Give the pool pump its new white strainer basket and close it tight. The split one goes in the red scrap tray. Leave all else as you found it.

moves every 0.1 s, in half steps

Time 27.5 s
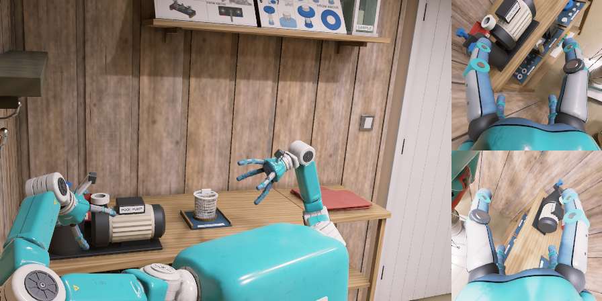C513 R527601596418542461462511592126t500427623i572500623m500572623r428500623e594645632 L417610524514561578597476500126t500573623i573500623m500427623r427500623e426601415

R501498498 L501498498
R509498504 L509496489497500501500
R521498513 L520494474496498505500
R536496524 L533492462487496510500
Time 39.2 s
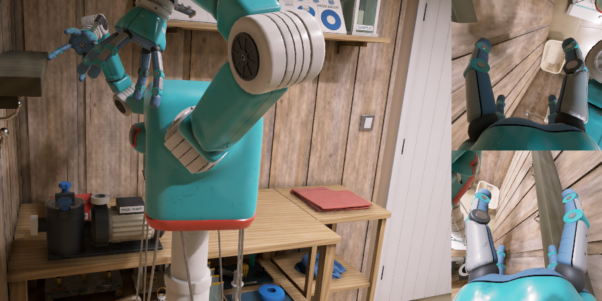C513 R393509579499541409401511506126t500428623i572500623m500572624r428500623e418549656 L457513437463591480527532591126t500573623i573500623m500427623r427500623e515495396

R500542500508504497500t500512500i488500500m500488500r512500500
R494566500519510491500t500511500i489500500r511500500
R499576497532514485500t500509499i490500499m500490499r510500499 L504498500
R504578495539518484500t500506500i490500500m500490500r510500500
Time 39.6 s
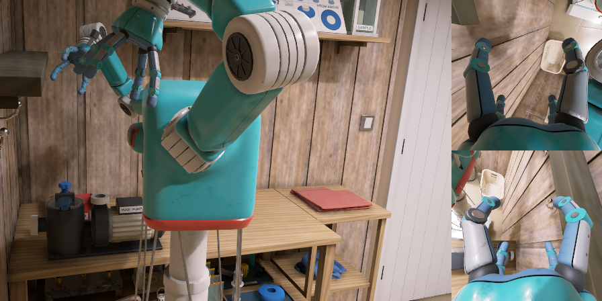C513 R392525579496557418403517517102t500442623i558500623m500558623r442500623e422551659 L456513437463591480528532591126t500573623i573500623m500427623r427500623e514495395

R502576496544524484500t500505500i489500500m500489500r511500500
R496576498544528484500t500505500i488500500m500489500r512500500
R493574497543530485500t500506500i489500500m500489500r511500500
R494574498543532490500t500508500i490500500m500490500r510500500e501452503
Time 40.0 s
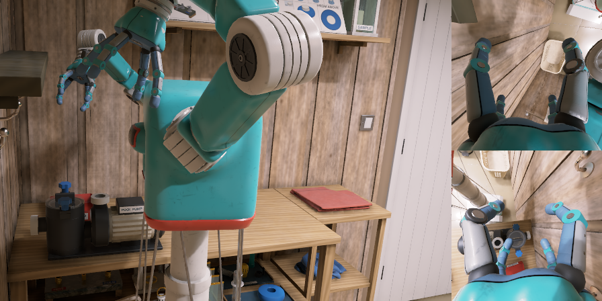C513 R391542579489581443411518543083t500449623i545500623m500545623r455500623e426540662 L456513437463591480527532591126t500573623i573500623m500427623r427500623e515496395

R497574497542534494500t500508500i495500500m500495500r505500500e486462492
R496574498541536495500t500509500i497500500m500496500r503500500e472474484 L502498501
R492576499539538499500t500501500m500499500e457492473
R489580495536538502500t500506499i486500497m500486497r514500497 L497498501
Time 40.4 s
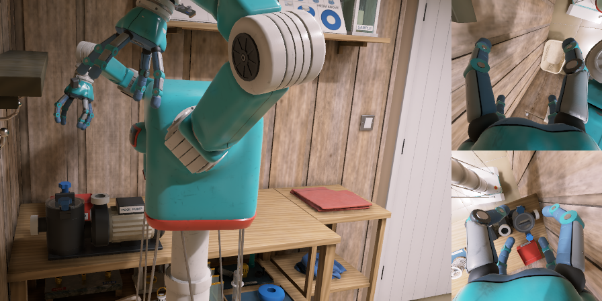C513 R389560579479594474427502568071t500456623i540500623m500540623r460500623e420535659 L457514437463591480527532591126t500573623i573500623m500427623r427500623e515495396

R490584494533540503500t500503500i499500500m500499500r501500500
R487594495521544502500t500508499i492500498m500491498r508500498
R483604495508548497500t500501500i506500501m500505501r494500501
R480610496501548483500
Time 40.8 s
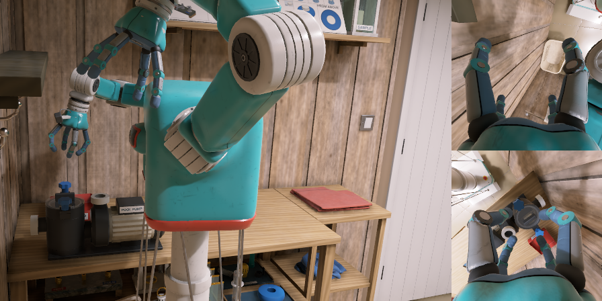C513 R386579578475597494450492586058t500462623i534500622m500534622r466500622e411544651 L457513437463591480527532591126t500573623i573500623m500427623r427500623e516495396

R477610497500546470500m500506501
R480602496501534466500
R486586496503522471500i501500500r499500500
R494560498502510484500
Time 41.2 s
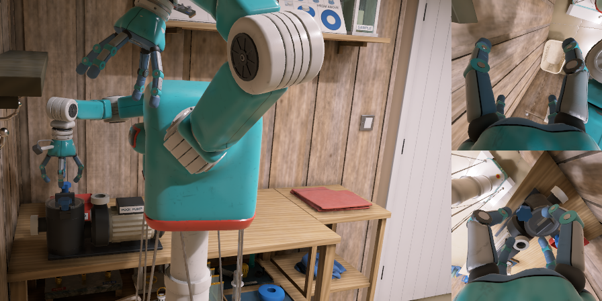C513 R382603578499600500474499597066t500460623i540500623m500539623r460500623e408557646 L456513437463591480527532591126t500573623i573500623m500427623r427500623e515495396

R500538500500504494500
R502518501
hold
hold
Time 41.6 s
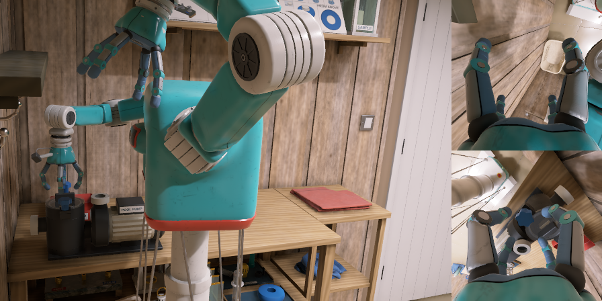C513 R382607578500600500475500597066t500460623i540500623m500539623r460500623e409560645 L457513437463591480527532591126t500573623i573500623m500427623r427500623e515495396

hold
R507512503500510500500t500505500i495500500m500495500r505500500
R512528507500522500500
R511540505500524500500i495500500m500495500r505500500
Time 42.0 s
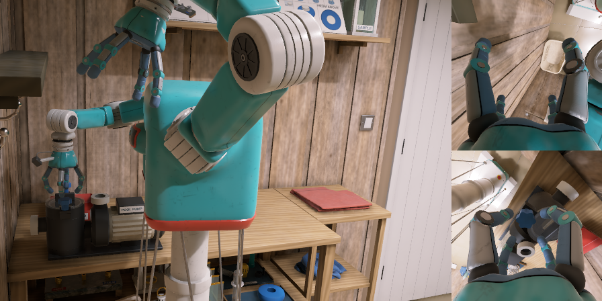C513 R383611578500600500483500599060t500464623i537500623m500537623r463500623e410562646 L457513437463591480527532591126t500573623i573500623m500427623r427500623e515495396

R506542502500520500500t500503500i495500499m500494499r505500499
R502536501500512500500t500510498i485500496m500485496r515500496
R500524500t500503500i496500499m500496499r504500499
R503512499t500498501i503500501m500504501r497500501
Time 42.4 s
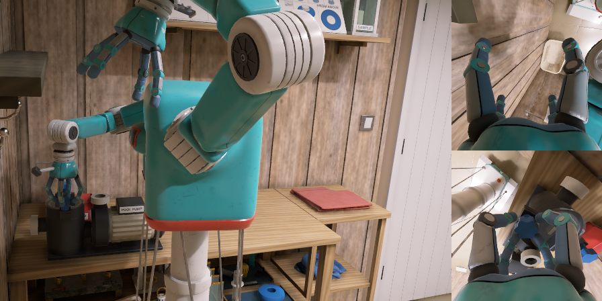C513 R384619579500600500492500600044t500470622i528500621m500527621r472500621e412566646 L457513437463591480527532591126t500573623i573500623m500427623r427500623e515495396

hold
Rm500505501
hold
Rt500505500i496500500m500496500r504500500
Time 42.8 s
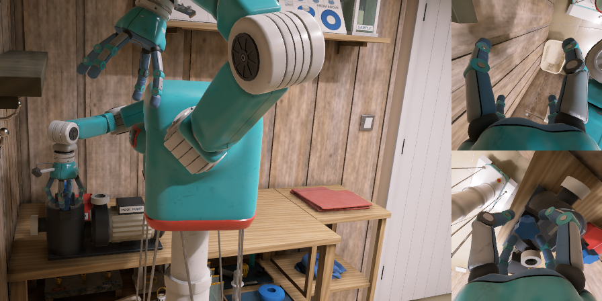C513 R384619579500600500492500600054t500466623i533500623m500533623r467500623e412566646 L457513437463591480527532591126t500573623i573500623m500427623r427500623e515495396

Rt500513500i488500500m500488500r512500500
Rt500513500i488500500r512500500
Rt500504499i495500499m500495499r505500499
Rt500513494i481500492m500481492r519500492
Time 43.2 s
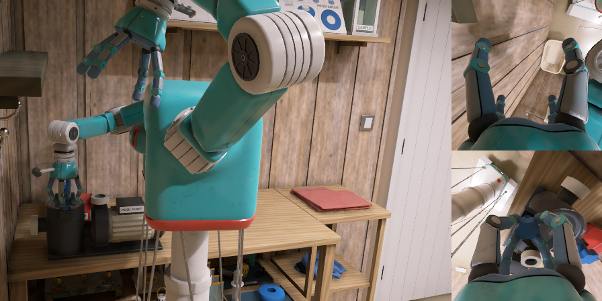C513 R384619579500600500492500600034t500477623i524500623m500524623r477500623e412566646 L457513437463591480527532591126t500573623i573500623m500427623r427500623e516495396

Rt500521489i471500484m500472485r527500485
R500496500500496500500t500525486i467500479m500468480r532500480
R500496500500478500500t500519490i474500485m500475486r525500486
R500496500500452500500t500517491i476500487m500477488r522500488
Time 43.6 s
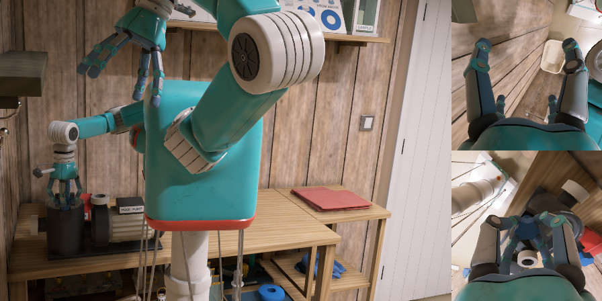C513 R384619579500600500481500598030t500479622i522500622m500522622r479500622e412566646 L457513437463591480527532591126t500573623i573500623m500427623r427500623e516495396

R500496500497424501500t500516492i477500488m500478489
R500496500498404499500r521500489
R500496500500394500500
R500496500500392500500
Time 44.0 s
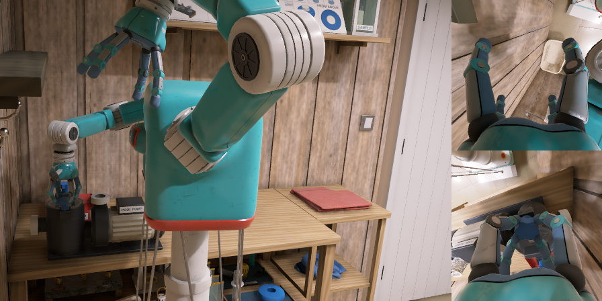C513 R384619579500600500421500561030t500479623i522500622m500522622r479500622e411563646 L457513437463591480527532591126t500573623i573500623m500427623r427500623e516495396

R500496500500392500500t500517491i476500487m500477488r523500488
R500496500498392499500t500516492i477500488m500478489r521500489
R500496500498392499500
R501496498500394500500e491476501
